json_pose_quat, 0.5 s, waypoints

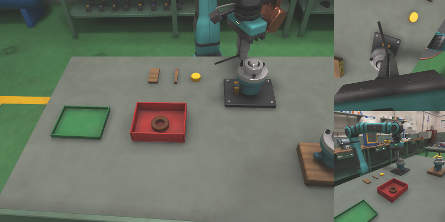R 461 115 143, 0 1 -100, -83 -55 0, 4. Camera 1178 55 662, -67 -16 -73, -16 98 -7
{"arm": {"position": [0.461, 0.115, 0.143], "rotation": [0.004, -0.881, 0.472, 0.004], "gripper": 0.004}}

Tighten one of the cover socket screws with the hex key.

{"arm": {"position": [0.463, 0.117, 0.138], "rotation": [-0.002, -0.976, 0.216, 0.003], "gripper": 0.000}}
